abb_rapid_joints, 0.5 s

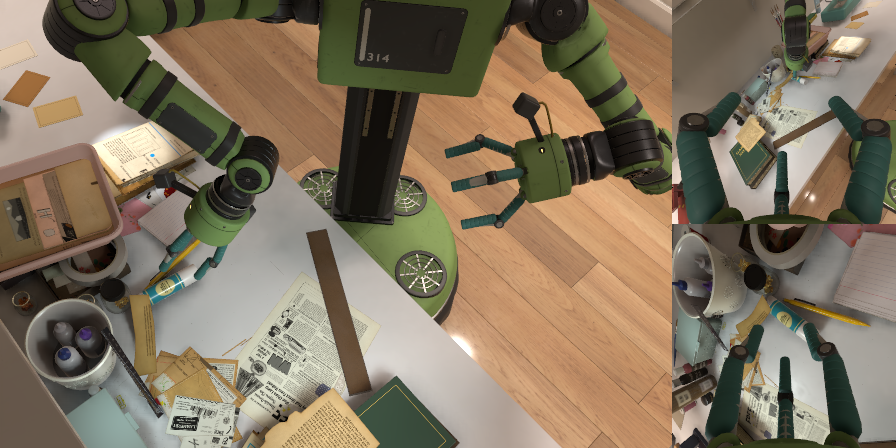R joints -61 132 41 129 -114 84 161, 422 -321 88, 26 -49 -83, -96 -22 -16, 53. L joints 37 46 -13 130 -75 69 -19, 392 62 303, 14 -93 -34, -99 -15 0, 102. Torso joints 637. Camera 906 -107 1024, -52 2 -85, -6 100 6
T_ROB_R: MoveAbsJ [-61.5,131.9,40.9,129.2,-114.5,83.7,161.0], vmax, fine, tool0;
T_ROB_R: g_MoveTo 53.1;
T_ROB_L: MoveAbsJ [36.7,45.7,-13.5,129.9,-75.1,68.7,-19.5], vmax, fine, tool0;
T_ROB_L: g_MoveTo 102.0;
Set_torso [636.9];

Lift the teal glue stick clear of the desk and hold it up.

T_ROB_R: MoveAbsJ [-64.2,131.1,38.8,126.5,-118.4,80.9,160.3], vmax, fine, tool0;
T_ROB_L: MoveAbsJ [36.8,45.6,-13.6,129.8,-75.1,68.7,-19.4], vmax, fine, tool0;
